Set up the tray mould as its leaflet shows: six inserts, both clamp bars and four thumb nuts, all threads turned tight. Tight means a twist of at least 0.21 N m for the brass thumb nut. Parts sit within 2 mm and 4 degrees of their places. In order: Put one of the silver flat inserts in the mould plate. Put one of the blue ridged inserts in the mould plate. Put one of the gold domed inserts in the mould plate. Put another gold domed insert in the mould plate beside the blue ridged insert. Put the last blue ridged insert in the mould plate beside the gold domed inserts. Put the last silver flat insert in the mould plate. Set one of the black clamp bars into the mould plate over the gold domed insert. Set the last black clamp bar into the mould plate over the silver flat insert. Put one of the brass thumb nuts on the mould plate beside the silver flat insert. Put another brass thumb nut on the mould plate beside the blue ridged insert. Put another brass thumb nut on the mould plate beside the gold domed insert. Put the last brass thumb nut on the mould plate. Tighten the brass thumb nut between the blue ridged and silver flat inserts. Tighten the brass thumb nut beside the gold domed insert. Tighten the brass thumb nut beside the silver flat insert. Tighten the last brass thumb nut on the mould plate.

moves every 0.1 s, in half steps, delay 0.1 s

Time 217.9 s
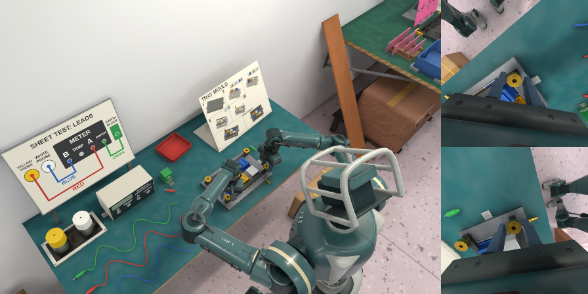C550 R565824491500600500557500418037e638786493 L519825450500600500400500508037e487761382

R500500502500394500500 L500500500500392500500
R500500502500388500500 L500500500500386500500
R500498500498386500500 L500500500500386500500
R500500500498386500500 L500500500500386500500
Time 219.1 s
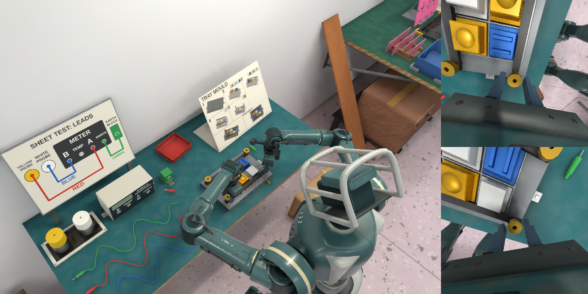C550 R565824491500600500512500599037e639779496 L519825450500600500571500430037e486763382

R500500500498386500500 L500500500500384500500
R500500500498388500500 L500500500500386500500
R500500500498388500500 L500500500500386500500
R500500500498386500500 L500500500500386500500
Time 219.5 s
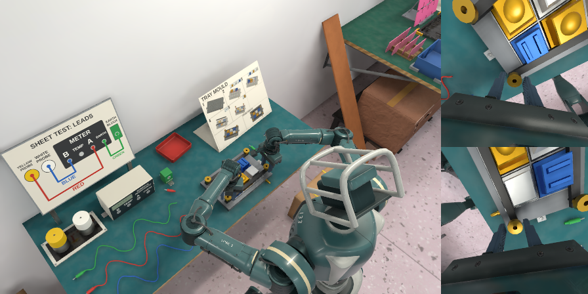C550 R565824491500600499435501576037e639777496 L519825450501600500600499506037e486764381

R500500500500386500500 L500500500500384500500
R500500500500386500500 L500500500498384500500
R500500500498386500500 L500500500498386500500
R502500502498388500500 L500500500500386502500
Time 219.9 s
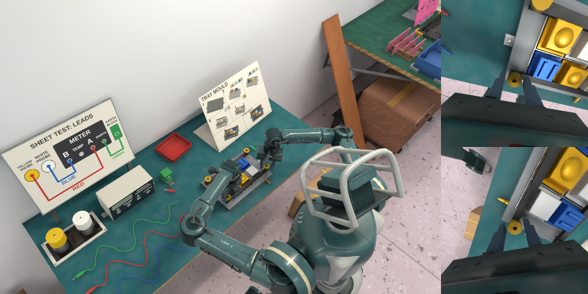C550 R565824491500600500400500503037e639775497 L519824450501600500562500579037e486765381

R500500502500388500500 L500500500500386502500
R500500500500386500500 L500500500500386500500
R500500498498386500500 L500500500500386500500
R500500500498390500500e500486502 L500500500500388500500e500500500
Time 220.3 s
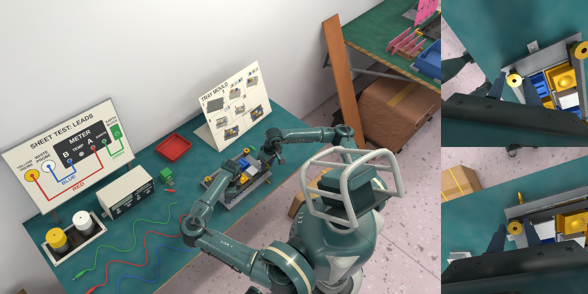C550 R565824491500600500430500428037e640774497 L519825450500600500483500599037e487766381

R500500500500424500500 L500500500500422500500
R500500500500468500500 L500500500500468500500
R500500500
hold
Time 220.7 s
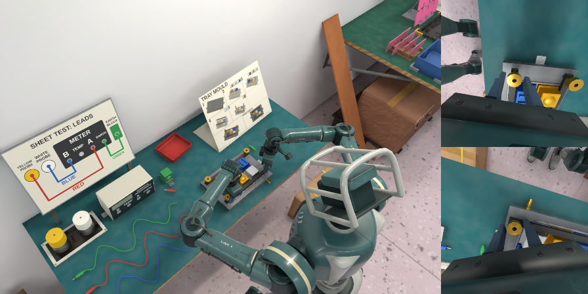C550 R565824491500600499468500405037e640772497 L519825450500600500442500581037e487767381

R500500500500502500487 L500500500500500500487
R500500500
hold
hold
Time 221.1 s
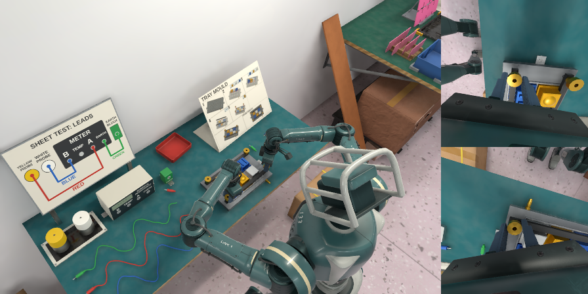C550 R565824491500600499468499405029e640772497 L519825450500600500442500581030e487767381

R500500500500502500500 L500500500500504500500
R500500500500536500494 L500500500500538500494
R500500500502582500500 L500502500500582500500
R500500500502608500500 L500502500500608500500
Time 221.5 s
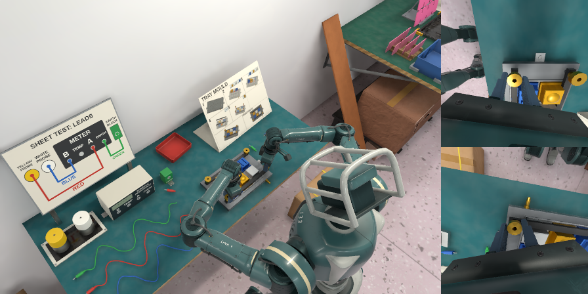C550 R565824491500600499451499413029e640772497 L519825450500600500458500591030e487766381

R500500502502614500500 L500502500500614500500
R500500502502614498500 L500502500500614500500
R500500502502614498500 L500502500500614500500
R500500502502614500500 L500502500500614500500
